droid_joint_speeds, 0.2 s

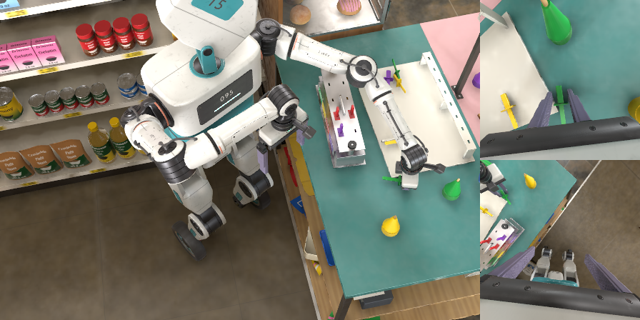R joints 122 10 -89 90 -58 96 -99, 373 14 367, 0 0 -100, 0 -100 0, 128. L joints 82 31 -108 46 89 -76 -122, 582 396 21, -7 23 -97, 64 -74 -21, 38. Torso joints 375. Base. Camera 964 -540 1728, -42 29 -86, 64 76 -6

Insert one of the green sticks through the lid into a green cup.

[0.00, 0.00, 0.00, 0.00, 0.00, 0.00, 0.00, 0.00, 0.00, 0.00, 0.00, 0.00, 0.00, 0.00, 0.00, 0.93, 0.000, 0.000, 0.000, 0.00]
